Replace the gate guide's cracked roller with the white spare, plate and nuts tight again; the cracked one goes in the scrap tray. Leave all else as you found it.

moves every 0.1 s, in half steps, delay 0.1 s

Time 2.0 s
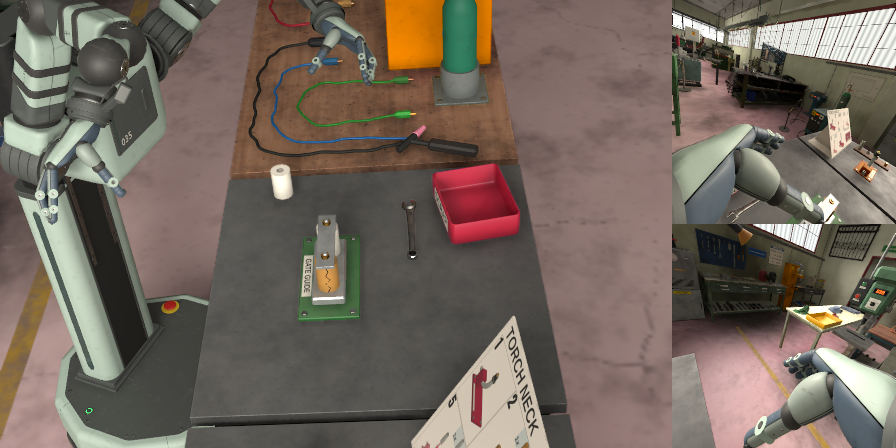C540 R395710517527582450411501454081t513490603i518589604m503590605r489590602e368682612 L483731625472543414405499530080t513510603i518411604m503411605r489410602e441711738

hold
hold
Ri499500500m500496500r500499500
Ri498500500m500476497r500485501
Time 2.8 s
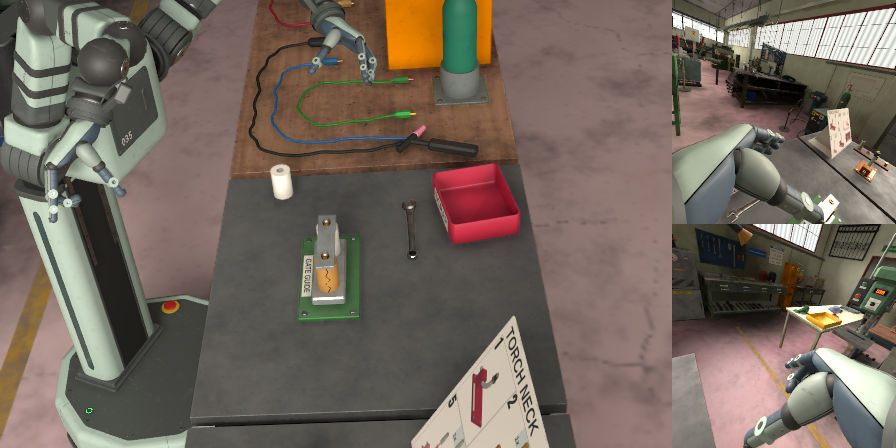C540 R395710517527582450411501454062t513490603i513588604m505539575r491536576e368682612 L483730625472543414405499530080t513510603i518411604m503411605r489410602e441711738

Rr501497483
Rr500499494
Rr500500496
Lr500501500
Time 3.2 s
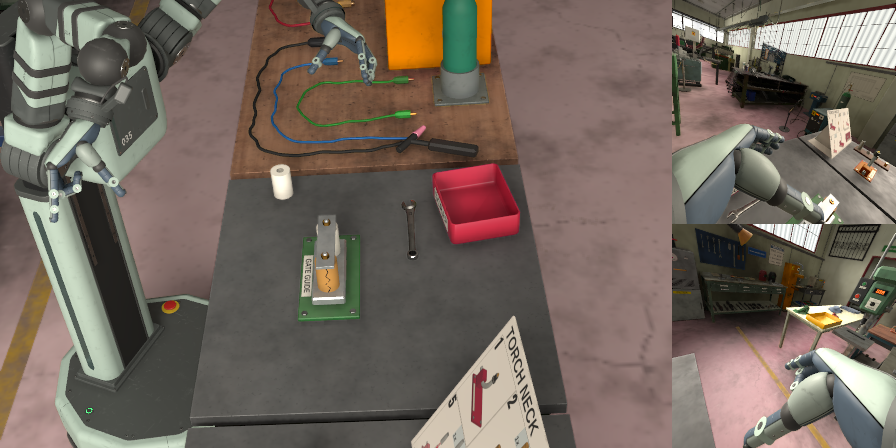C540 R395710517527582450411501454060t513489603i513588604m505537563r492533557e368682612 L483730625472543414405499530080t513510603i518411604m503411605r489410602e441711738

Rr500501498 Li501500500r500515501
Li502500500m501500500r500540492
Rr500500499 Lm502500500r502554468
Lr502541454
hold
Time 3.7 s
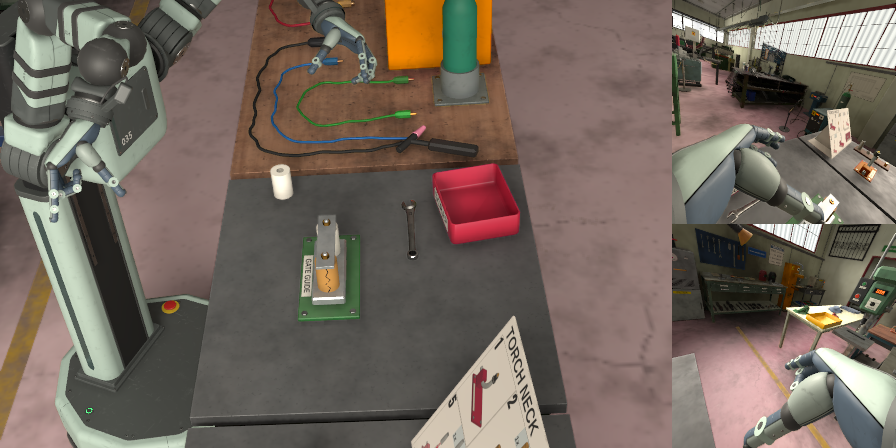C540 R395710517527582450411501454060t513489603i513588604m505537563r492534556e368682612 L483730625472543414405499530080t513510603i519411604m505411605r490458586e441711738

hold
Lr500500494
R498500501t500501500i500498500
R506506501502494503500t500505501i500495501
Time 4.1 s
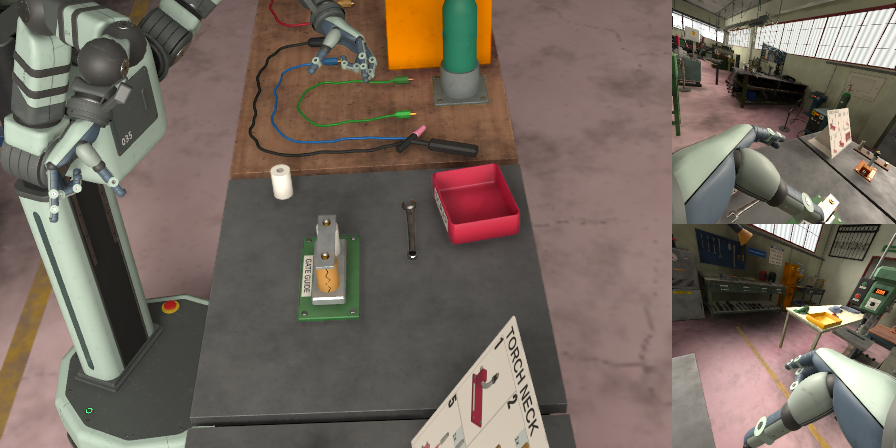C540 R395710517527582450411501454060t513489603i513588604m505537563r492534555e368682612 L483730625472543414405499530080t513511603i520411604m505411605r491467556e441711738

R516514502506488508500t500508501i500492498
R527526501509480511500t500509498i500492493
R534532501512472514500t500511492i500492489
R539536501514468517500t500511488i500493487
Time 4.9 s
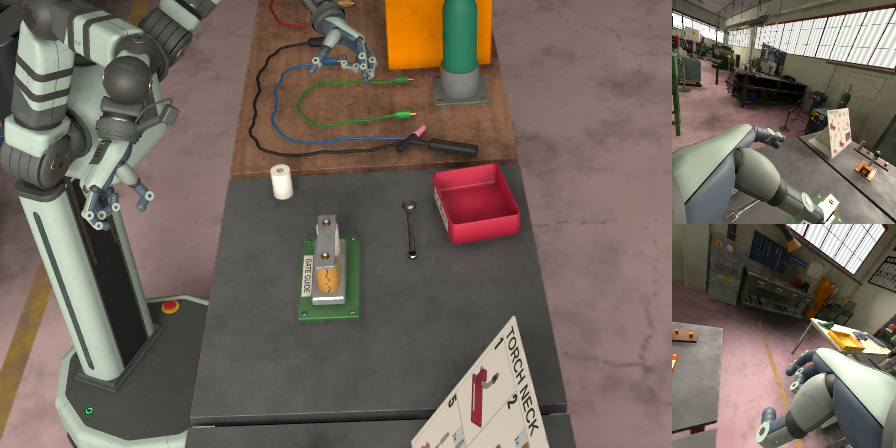C540 R409723519523593472433494426027t513512591i513566591m505537563r492534555e371683608 L483731625472543414405499530080t513511603i520411604m505411605r491467556e441711738

R538538511513468516500t501504499i501495500
R539536512512468514500t500501500i500496500
R540536514512466514500
R539536515512468514500t500501500
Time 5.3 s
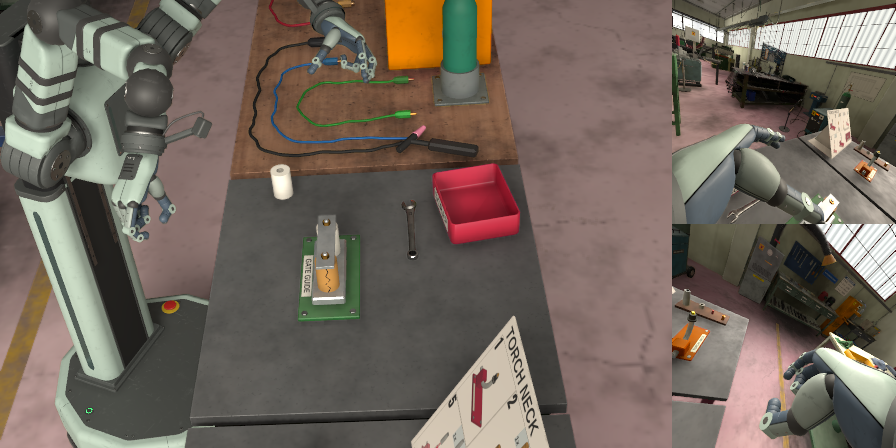C540 R417731522517597485453495412018t514518591i514559591m505537563r492534555e373684606 L483730625472543414405499530080t513511603i520411604m505411605r491467556e441711738

R539536515512466514500t500504500
R537534516510466512500t500504499i501495499m500500499
R537534519509466511500t500500499i500499500
R535532520509466511500t500501500i500499500
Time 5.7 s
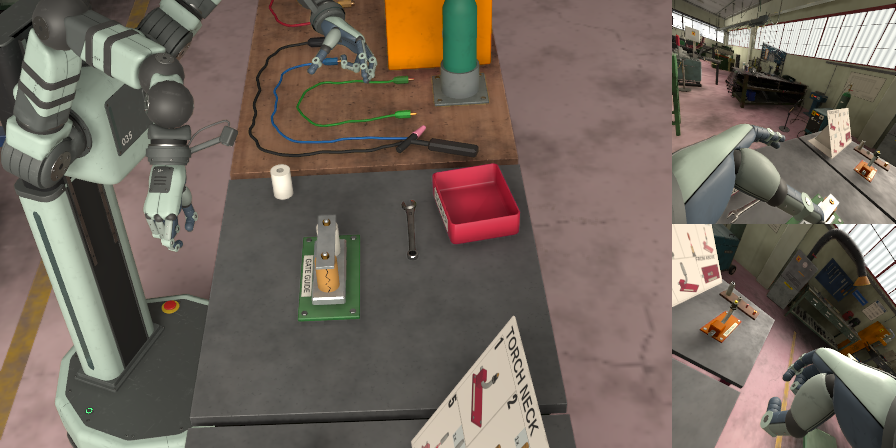C540 R426739526509600497477499403013t514521590i514556591m505536562r492534555e375685603 L483731625472543414405499530080t513511603i520411604m505411605r491467556e441711738

R536532522510464512500i499502500
R536532522512464511500
R534532523511466509500i500501500
R533530524510466508500
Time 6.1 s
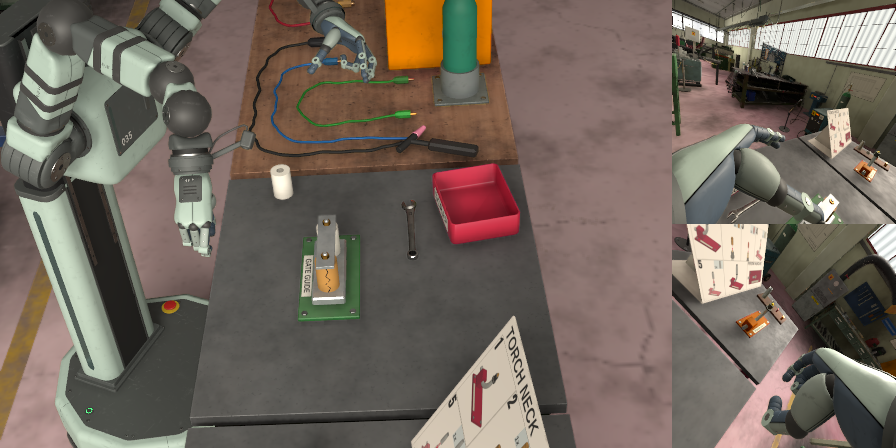C540 R434746530500600506502506400013t514521591i514558591m505536562r492534555e377687600 L483730625472543414405499530080t513511603i520411604m505411605r491467556e441711738

R532528527507464507500
R532526527507462507500
R530524528509464506500
R530522528507464503500
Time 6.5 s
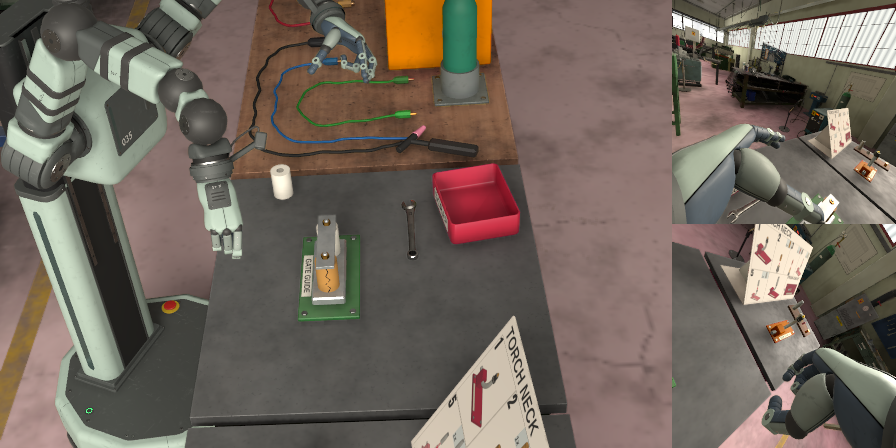C540 R441752536491599511528513405013t514521591i514558591m505536562r492534555e379688598 L483730625472543414405499530080t513511603i520411604m505411605r491467556e441711738

R529516526504464499500
R527510526501462497500
R525506527499462496500
R526506528500462493500
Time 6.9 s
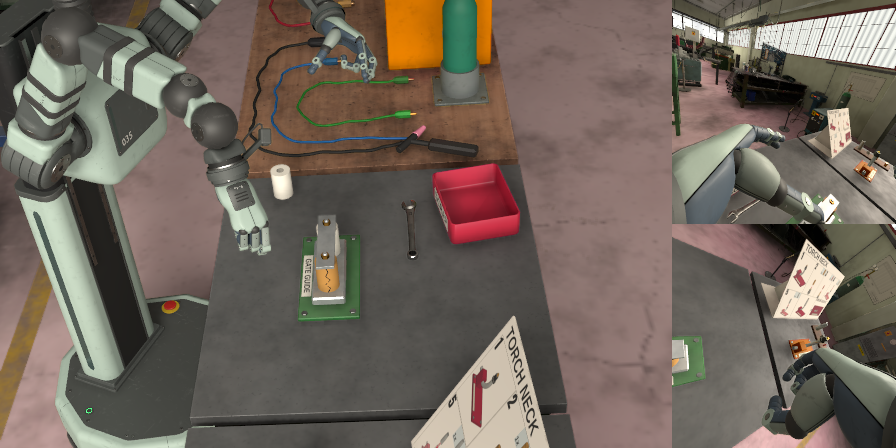C540 R448756542488599510553515416013t514521591i514558591m505536562r492534555e378688597 L483731625472543414405499530080t513511603i520411604m505411605r491467556e441711738

R527504526500462493500
R527504526499462496500
R526504528499464496500
R526504528500464493500
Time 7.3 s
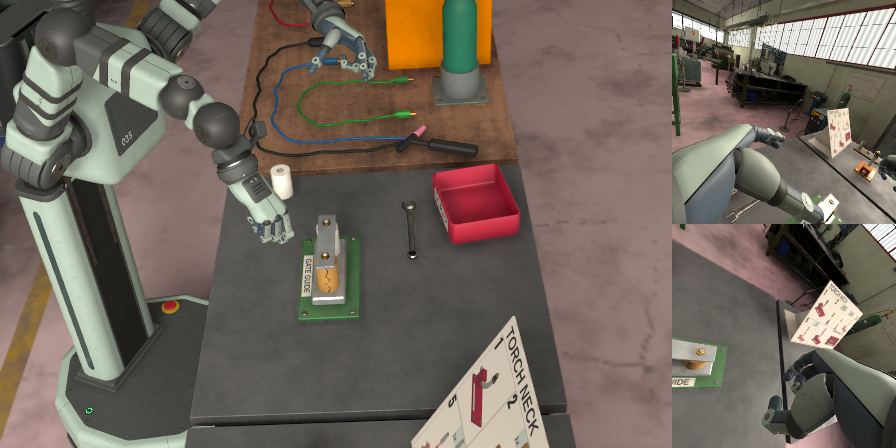C540 R454757547489599506574512434013t514521591i514558591m505536562r492534555e377688595 L483730625472543414405499530080t513511603i520411604m505411605r491467556e441711738

R525504527500462493500
R525504527500462493500
R527504526498462494500
R527504526498462494500
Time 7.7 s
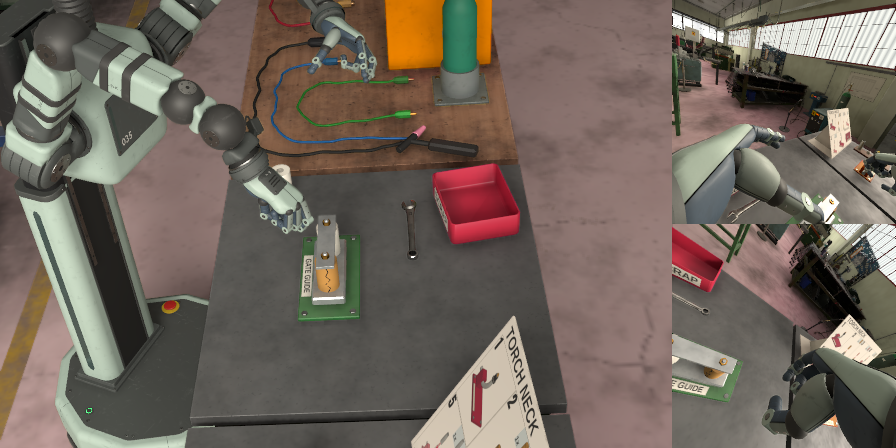C540 R460758553493600504590508457013t514521591i514558591m505536562r492534555e377689591 L483730625472543414405499530080t513511603i520411604m505411605r491467556e441711738

R527504526501462494500
R527504526501462494500
R525504527500462493500
R524506525498462494500
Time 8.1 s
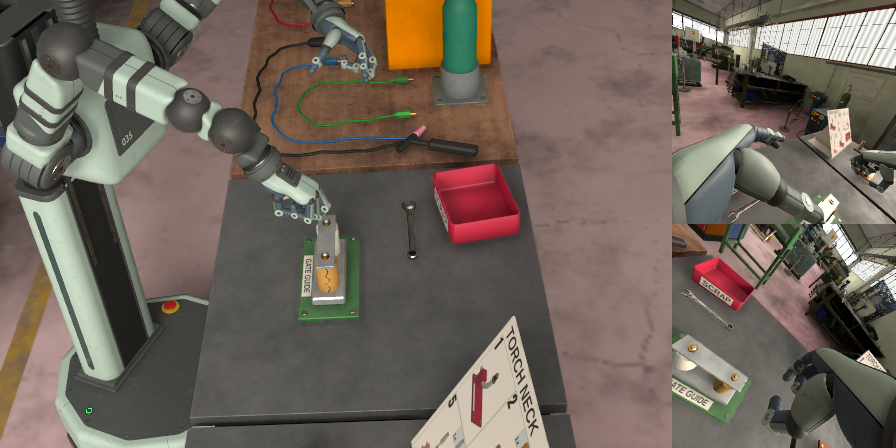C540 R466759559496600501599505484013t514521591i514558591m505536562r492534555e379691587 L483731625472543414405499530080t513511603i520411604m505411605r491467556e441711738

R523506523498464494500
R519518521501470494500
R517528518501478494500
R509530511501486497500
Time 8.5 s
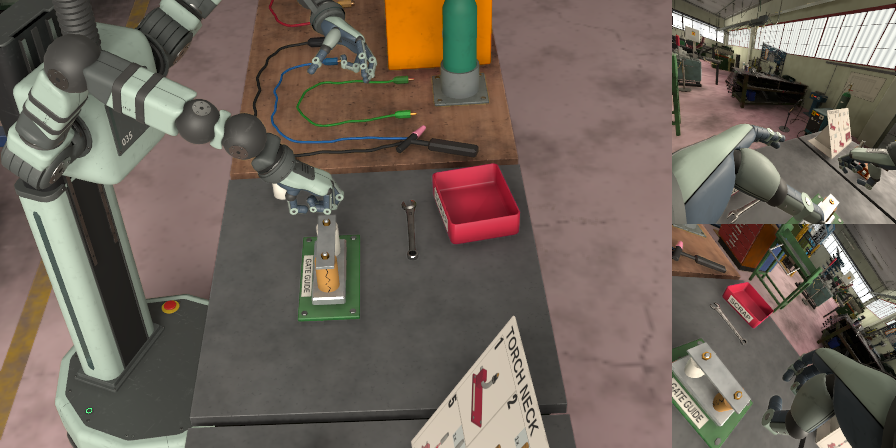C540 R472763563499600500600501508013t514521591i514558591m505536562r492534555e383695583 L483730625472543414405499530080t513511603i520411604m505411605r491467556e441711738

R503522505
R498510501
hold
hold
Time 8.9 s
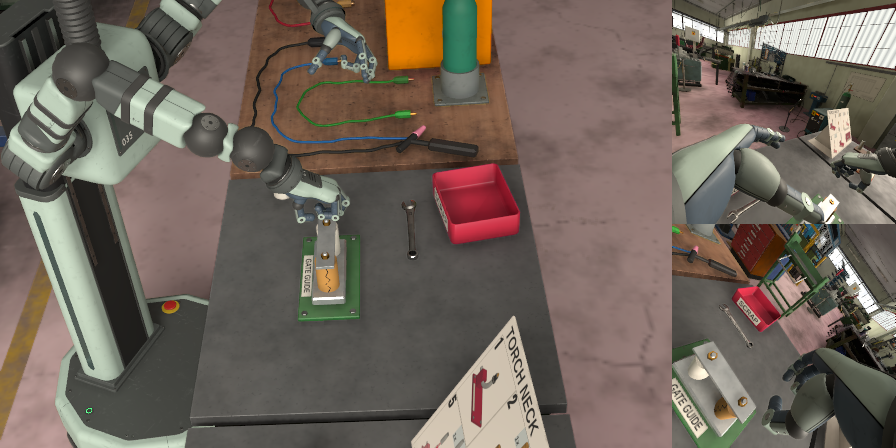C540 R473767564500600500599500513013t514521591i514558591m505536562r492534555e384696582 L483730625472543414405499530080t513511603i520411604m505411605r491467556e441711738

hold
R497500499
hold
R496500501
hold
R496498501
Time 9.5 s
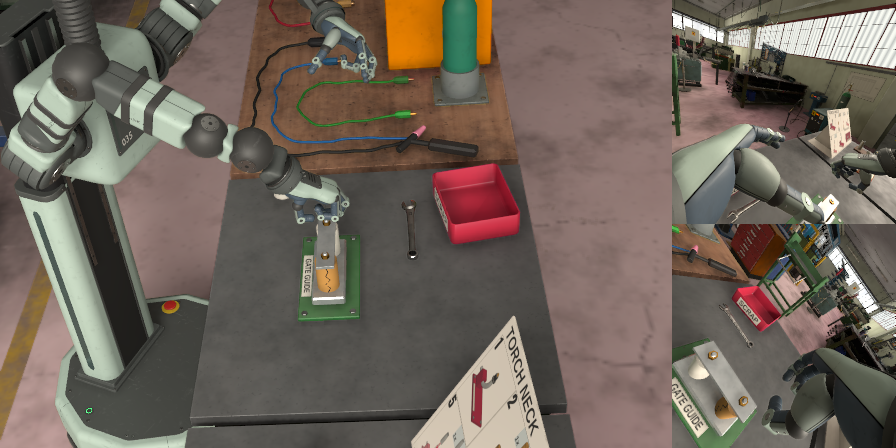C540 R473767564500600500599500512013t514521591i514558591m505536562r492534555e384696582 L483730625472543414405499530080t513511603i520411604m505411605r491467556e441711738

hold
hold
R497514499
R498532497
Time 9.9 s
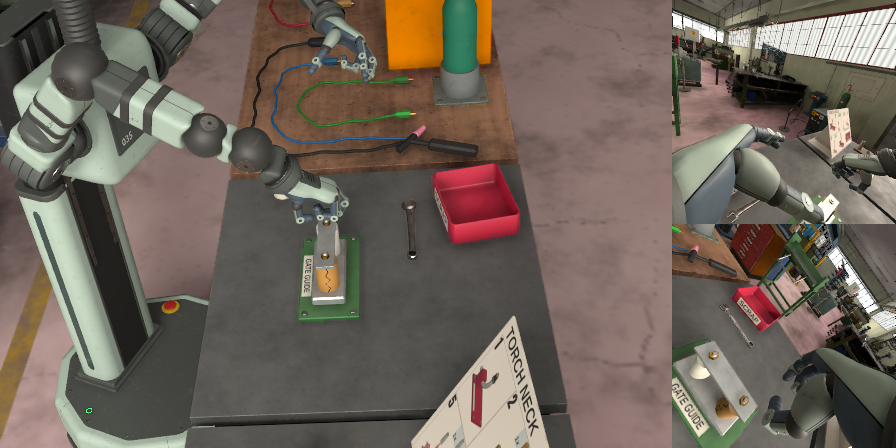C540 R473768564500600500599500512013t514521591i514558591m505536562r492534555e384696582 L483730625472543414405499530080t513511603i520411604m505411605r491467556e441711738

R498550497
R499554498
R497546499
R497532499
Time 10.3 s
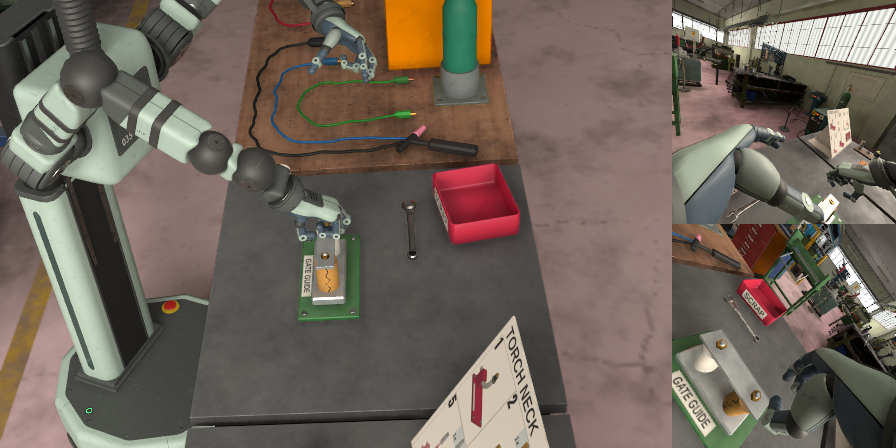C540 R473778564500600500599500512013t514521591i514558591m505536562r492534555e387699581 L483731625472543414405499530080t513511603i520411604m505411605r491467556e441711738

R497520499
R497510499
hold
R498500501
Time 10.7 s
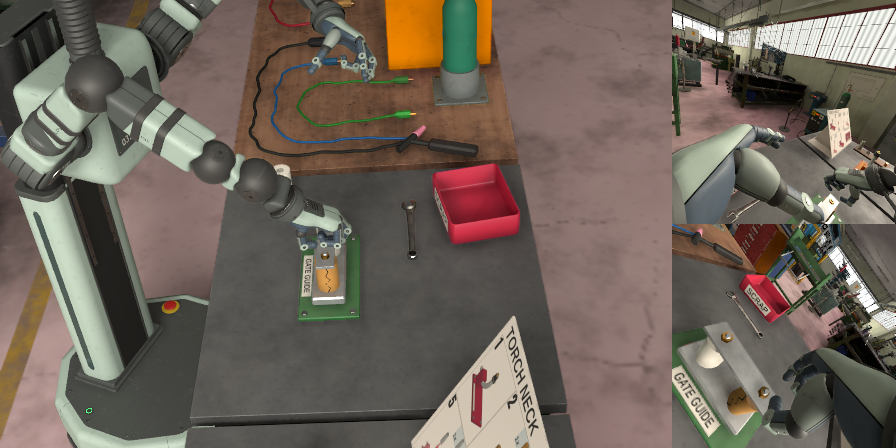C540 R473782564500600500599500513013t514521591i514558591m505536562r492534555e388701580 L483730625472543414405499530080t513511603i520411604m505411605r491467556e441711738

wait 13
R495502503
R492506506
R492508506
R492508503
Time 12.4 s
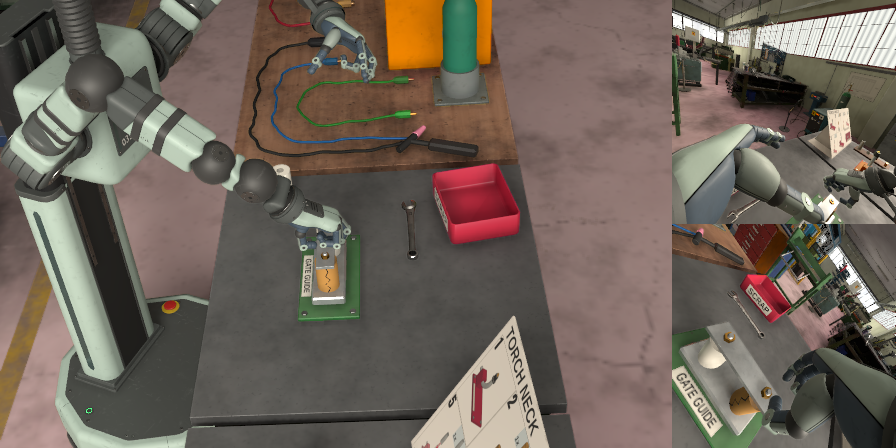C540 R472782565500600500599500513013t514521591i514558591m505536562r492534555e388700581 L483730625472543414405499530080t513511603i520411604m505411605r491467556e441711738

R493510504
R495510503
R500508500
R501508497
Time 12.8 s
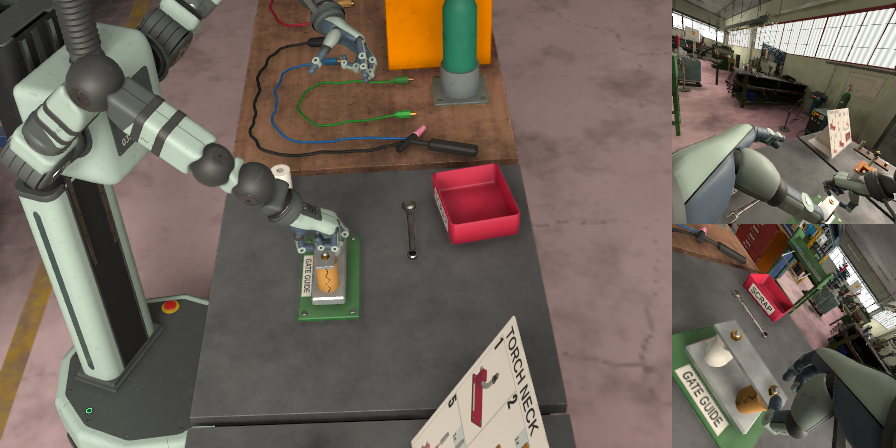C540 R471785565500600500599500512013t514521591i514558591m505536562r492534555e389701581 L483730625472543414405499530080t513511603i520411604m505411605r491467556e441711738

R503510498
R503510498
R503508498
R501508497
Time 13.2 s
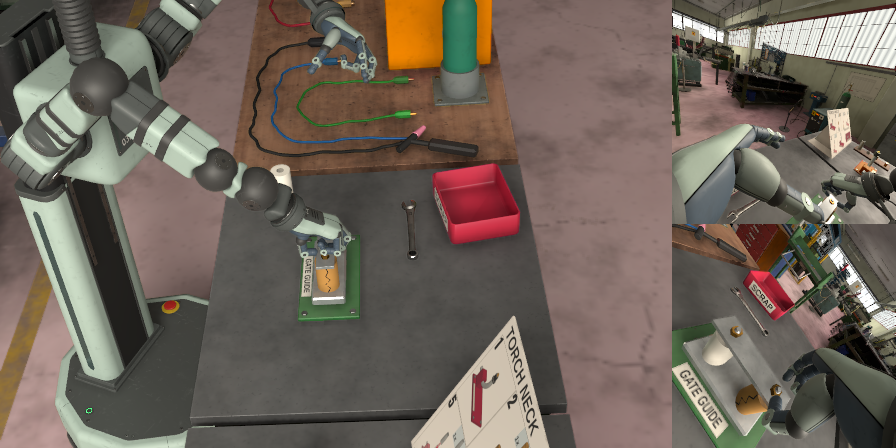C540 R472787565500600500599500513013t514521591i514558591m505536562r492534555e390703580 L483731625472543414405499530080t513511603i520411604m505411605r491467556e441711738

R501510497
R502510496
R503508498
R496498501
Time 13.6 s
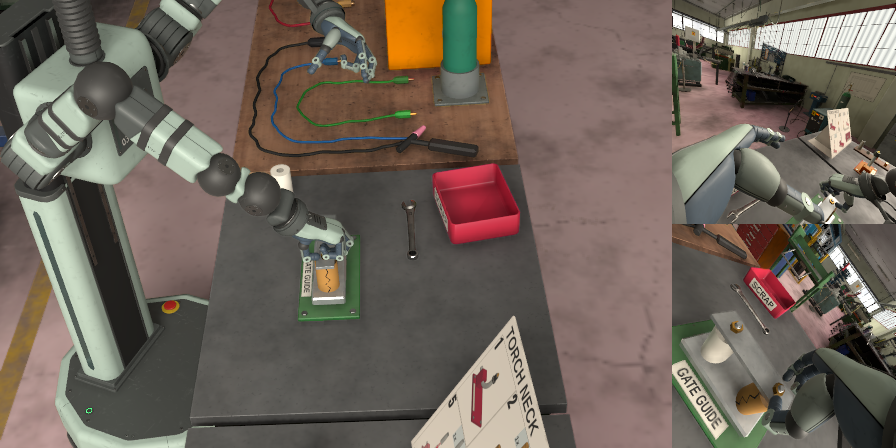C540 R473789564500600500599500513013t514521590i514558591m505536562r492534555e391704579 L483730625472543414405499530080t513511603i520411604m505411605r491467556e441711738

R494498502
hold
hold
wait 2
R488496486
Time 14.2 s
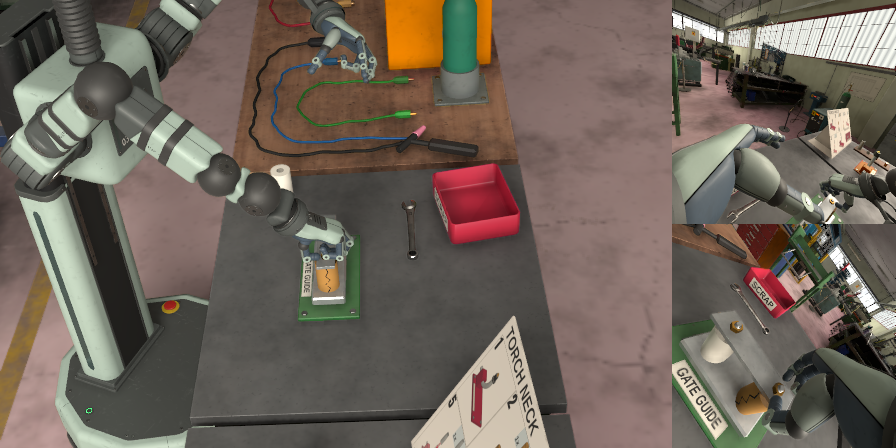C540 R473789564500600500599500513013t514521590i514558591m505536562r492534555e391704580 L483730625472543414405499530080t513511603i520411604m505411605r491467556e441711738

R479496475t500499500
R476496489
R479498512
R480498528
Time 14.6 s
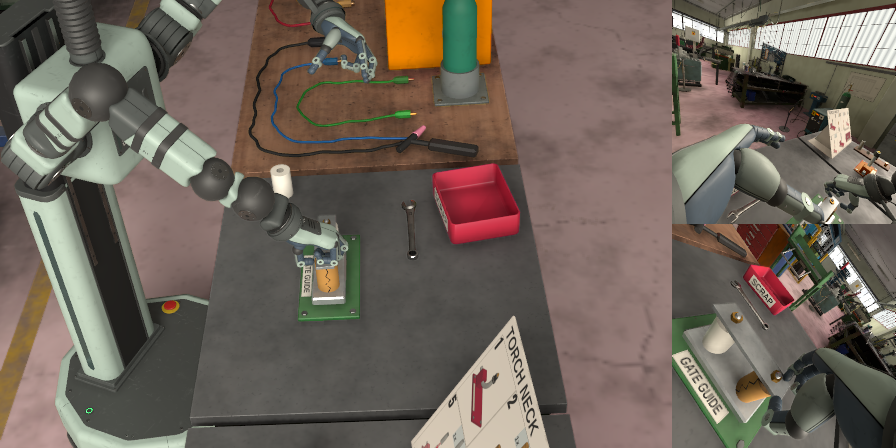C540 R470788562500600500599500512014t514520590i514558592m505536562r492534555e389702579 L483730624472543414405499530080t513511603i520411604m505411605r491467556e441711738

R482500534
R495500537t500501500i501495499
R509502525i501492498
R518498495
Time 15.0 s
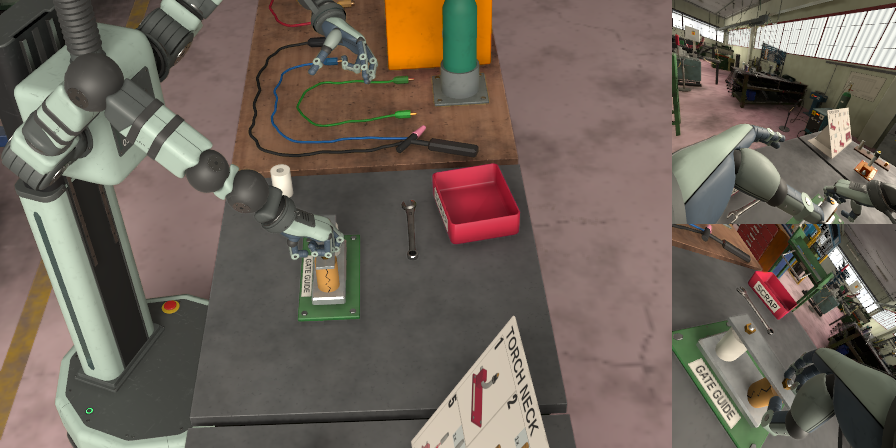C540 R469788567500600500599500512015t514521590i514559592m505536562r492534555e389700582 L483730625472543414405499530080t513511603i520411604m505411605r491467556e441711738

R518500469i500499500
R505502461
R491500468i500501500
R482496490
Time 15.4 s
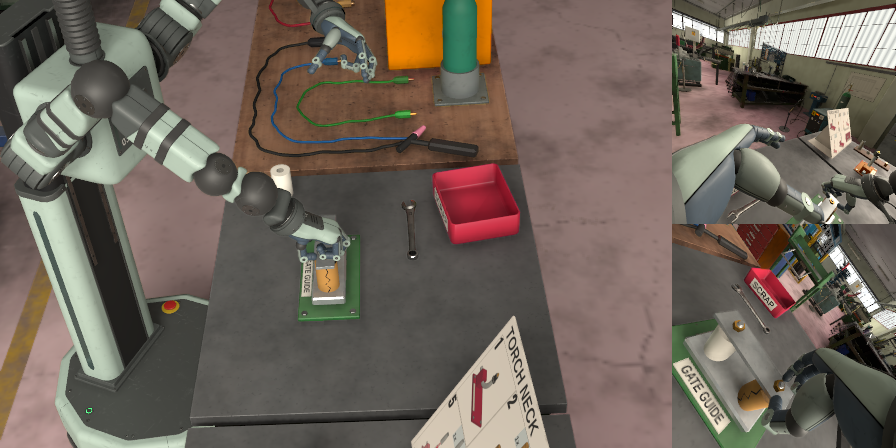C540 R471789562500600500599500513013t514522590i514557591m505536562r492534555e390703578 L483731625472543414405499530080t513511603i520411604m505411605r491467556e441711738

R481496515
R481498529
R484500534i500499500
R496502538
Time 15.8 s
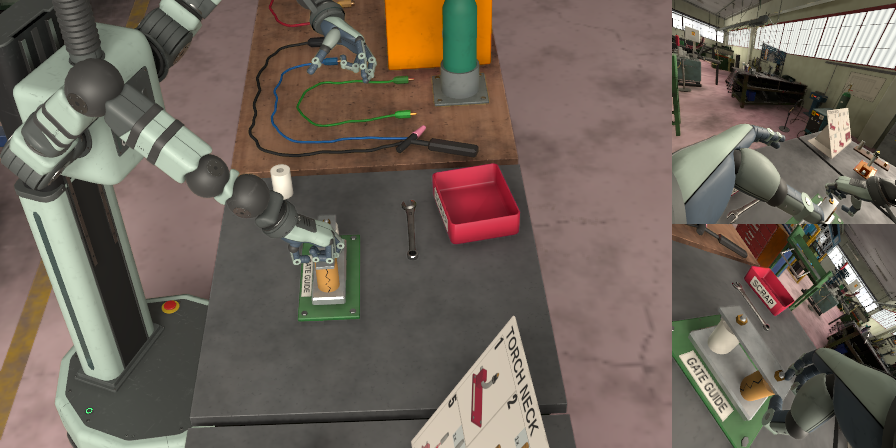C540 R468788563501600500599499512016t514521590i513564593m505536562r492534555e388700580 L483731624472543414405499530080t513511603i520411604m505411605r491467556e441711738

R508504526i501492499
R517500496i501494499
R518500469i500499500
R507500460
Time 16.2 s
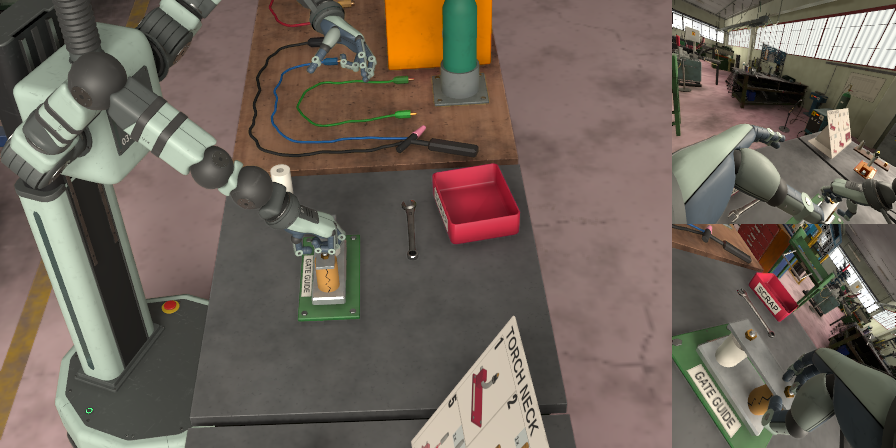C540 R471788566500600500599500512013t514521590i514556591m505536562r492534555e390702580 L483730625473543414405500530080t513511603i520411604m505411605r491467556e441711738

R491500468
R483498492i500501500
R479496516
R481498529
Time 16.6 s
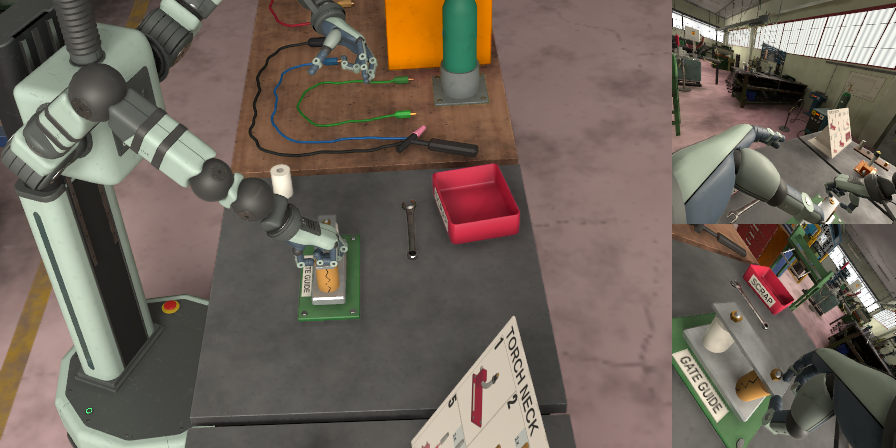C540 R469788562500600500599500512013t514521590i514558592m505536562r492534555e388702579 L483730624472543414405499530080t513511603i520411604m505411605r491467556e441711738

R483500535
R496502538i501495498
R509500525i501491498
R518498495
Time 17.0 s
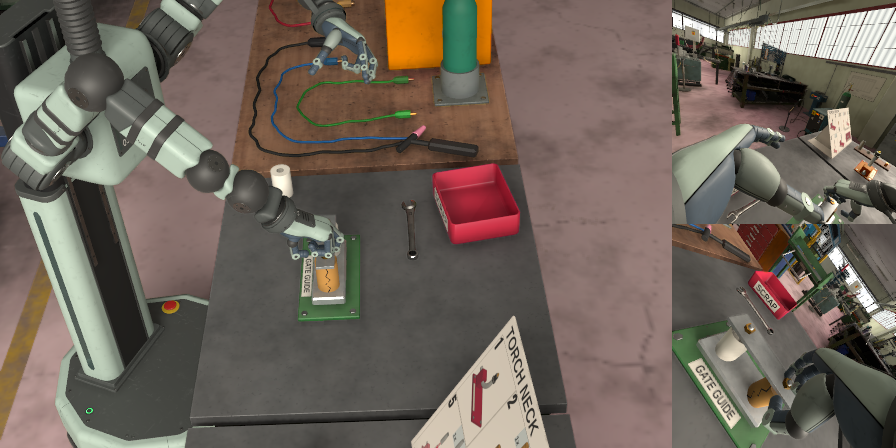C540 R469788567500600500599500512014t514521590i514559592m505536562r492534555e389700582 L483730625472543414405499530080t513511603i520411604m505411605r491467556e441711738

R516500470i500499500
R504502459
R491500468i500501500
R483498492
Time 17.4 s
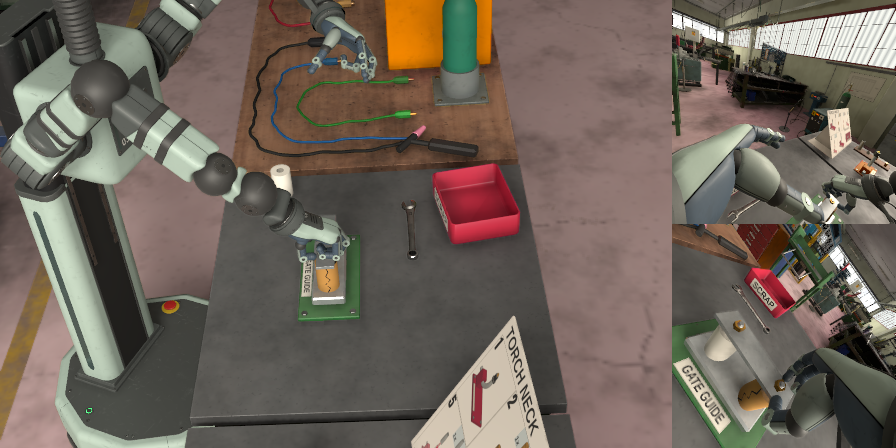C540 R471789562500600500599500513013t514521590i514557591m505536562r492534555e390703578 L483731625472543414405499530080t513511603i520411604m505411605r491467556e441711738

R481496515
R481498529
R484500534
R496502541
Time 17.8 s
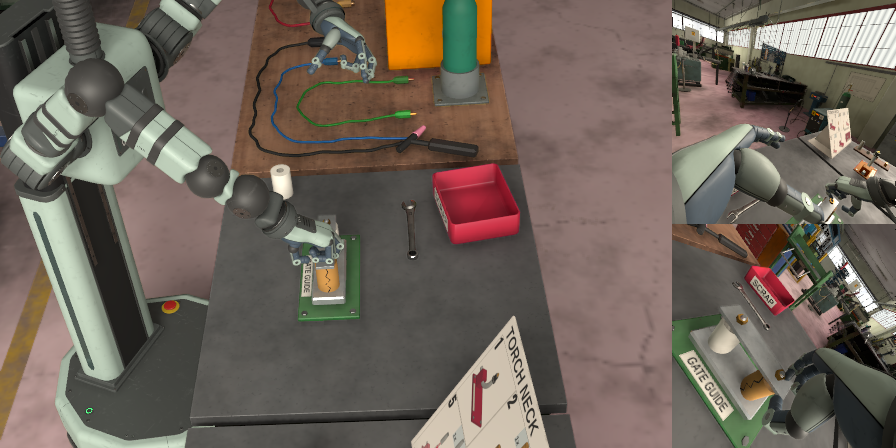C540 R468788563501600500599499511016t514521590i513563593m505536562r492534555e388700580 L483731624472543414405499530080t513511603i520411604m505411605r491467556e441711738

R508500531i501492498
R517498496i501494499
R518500469i500499500
R506502458
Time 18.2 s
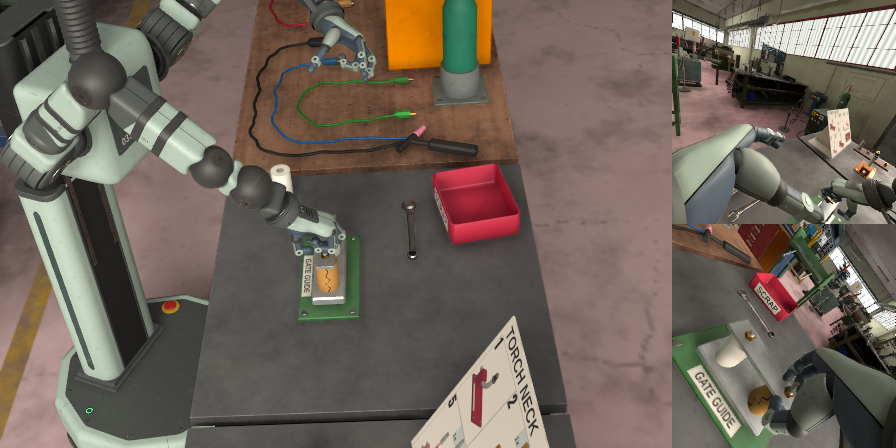C540 R471788566500600500599500512013t514521590i514557591m505536562r492534555e390702580 L483730625473542414405500530080t513511603i520411604m505411605r491467556e441711738

R491500468
R483496492
R481496518
R481498529
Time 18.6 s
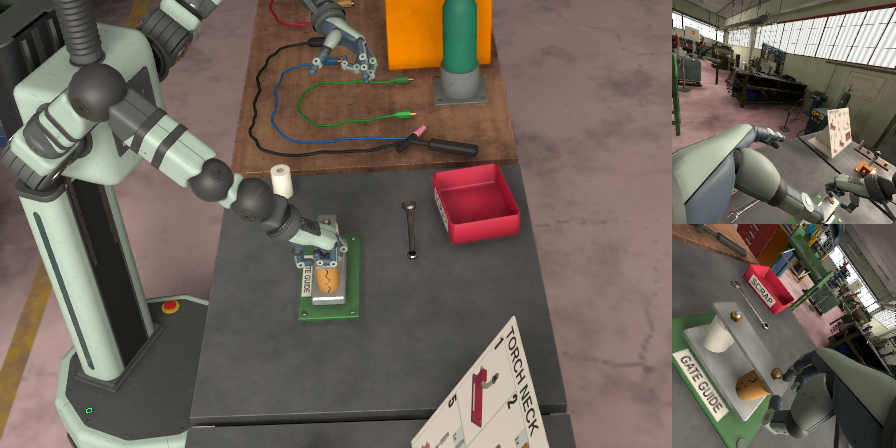C540 R469788561500600500599500512013t514521590i514557591m505536562r492534555e388702579 L483731624472543414405499530080t513511603i520411604m505411605r491467556e441711738

R484500534
R496502538
R507500529i501492498
R516498499i501494498
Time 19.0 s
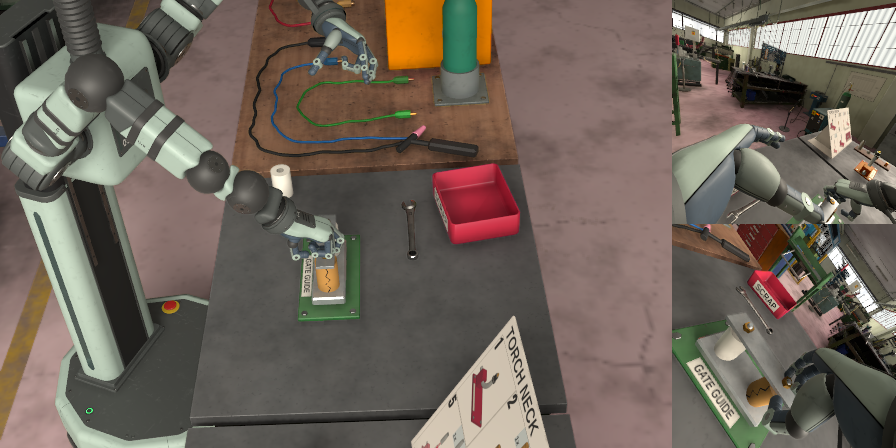C540 R469788567500600500599500512014t514521590i514559592m505536562r492534555e389700582 L483731625472543414405499530080t513511603i520411604m505411605r491467556e441711738

R519500471i500499500
R506502458
R490502466
R483498492
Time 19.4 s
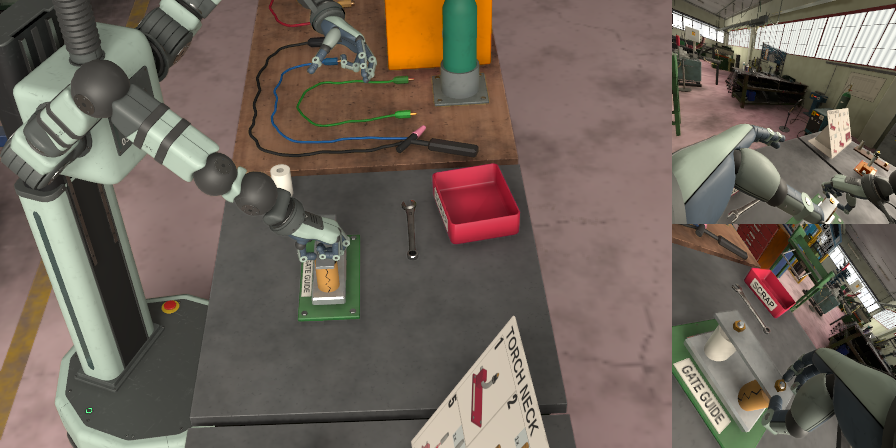C540 R471789562500600500599500513013t514521590i514557591m505536562r492534555e390703578 L483731625472543414405499530080t513511603i520411604m505411605r491467556e441711738

R481496518i500501500
R481498529
R484500534
R496500538i501495499
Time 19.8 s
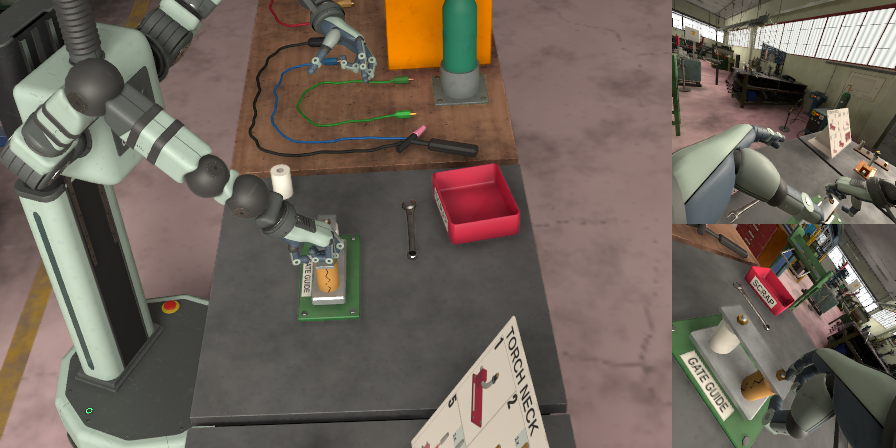C540 R468788563501600500599499512016t514521590i513564593m505536562r492534555e388700580 L483731624472543414405499530080t513511603i520411604m505411605r491467556e441711738

R508500526i501491498
R517498496i501494499
R518500469i500499500
R507502460
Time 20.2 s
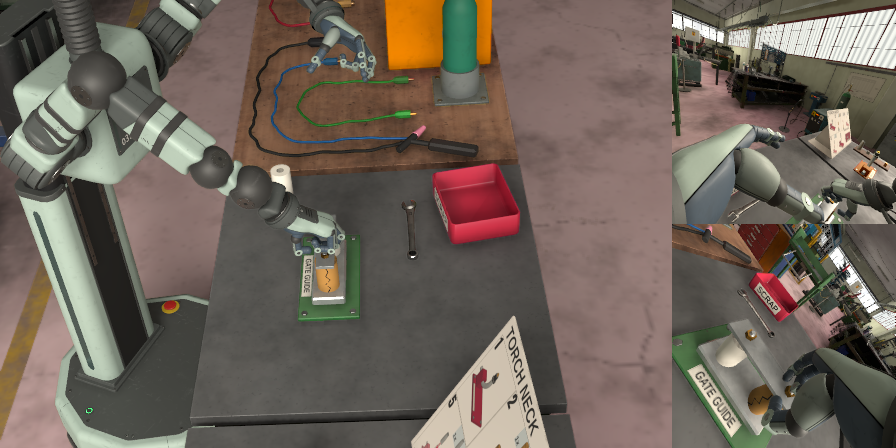C540 R471788566500600500599500513013t514521590i514556591m505536562r492534555e390702580 L483730625473543414405500530080t513511603i520411604m505411605r491467556e441711738

R491500468
R483496492i500501500
R481496515
R481498529
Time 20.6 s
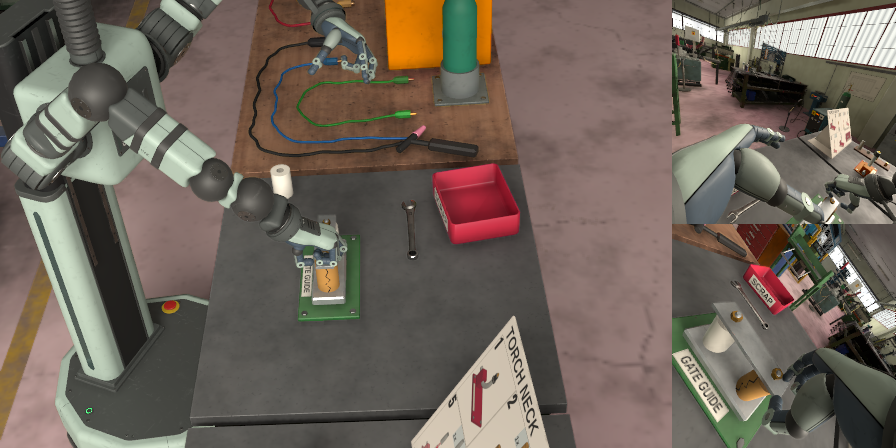C540 R469788562500600500599500512013t514521590i514558592m505536562r492534555e389702579 L483731624472543414405499530080t513511603i520411604m505411605r491467556e441711738

R482500534
R495502537
R509500525i501491498
R518498495i501494498
